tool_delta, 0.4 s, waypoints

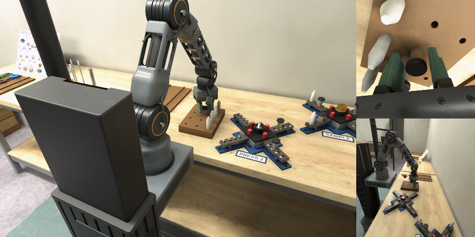R 96 540 915, -1 100 -1, -97 -1 -25, 38. Base. Camera 1465, -3 54 84, 100 5 0

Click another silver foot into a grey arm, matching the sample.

R500500505500500499483 B500500500
